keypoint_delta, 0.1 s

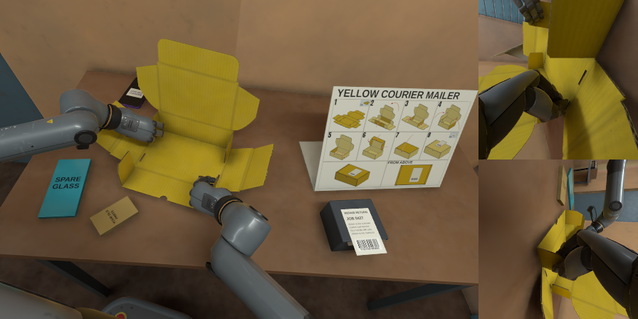R -4 603 341, 18 67 72, -97 1 23, 0, tips 16 41 123, 24 54 124, 6 54 124, -13 52 121. L -201 621 539, 13 77 63, -96 -5 26, 0, tips 17 -37 124, 24 -51 125, 6 -52 123, -13 -53 120. Base. Camera 654, 9 80 60, 99 -11 0

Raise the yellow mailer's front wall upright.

R505483524497528470488528472t507539477i498478488m500490494r501493497 L500501501501501499501501499t502484495i499510496m500504498r500500500 B500500500
